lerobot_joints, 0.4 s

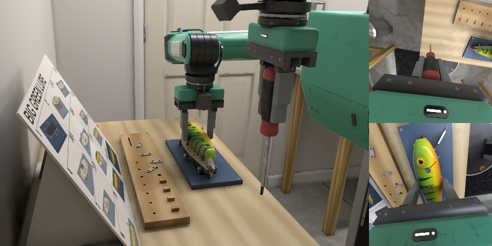R joints 85 28 -81 115 -92 97 -4, 486 -62 58, 0 0 -100, -100 1 0, 54. L joints 124 58 -101 115 114 -98 57, 486 277 230, -1 0 -100, 0 -100 0, 29. Torso joints 570. Base. Camera 747 725 387, -26 -90 -34, -96 27 3
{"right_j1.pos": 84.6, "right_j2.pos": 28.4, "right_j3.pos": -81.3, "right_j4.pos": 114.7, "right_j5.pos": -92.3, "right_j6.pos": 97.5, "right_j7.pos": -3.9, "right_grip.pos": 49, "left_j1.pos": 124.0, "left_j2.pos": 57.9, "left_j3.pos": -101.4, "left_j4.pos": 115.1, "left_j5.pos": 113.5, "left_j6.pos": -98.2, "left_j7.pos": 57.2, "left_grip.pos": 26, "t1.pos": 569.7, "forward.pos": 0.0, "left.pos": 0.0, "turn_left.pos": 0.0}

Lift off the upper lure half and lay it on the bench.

{"right_j1.pos": 86.0, "right_j2.pos": 38.5, "right_j3.pos": -78.2, "right_j4.pos": 118.7, "right_j5.pos": -88.7, "right_j6.pos": 99.6, "right_j7.pos": -9.8, "right_grip.pos": 40, "left_j1.pos": 124.0, "left_j2.pos": 57.8, "left_j3.pos": -101.4, "left_j4.pos": 115.1, "left_j5.pos": 113.6, "left_j6.pos": -98.3, "left_j7.pos": 57.2, "left_grip.pos": 17, "t1.pos": 569.7, "forward.pos": 0.0, "left.pos": 0.0, "turn_left.pos": 0.0}
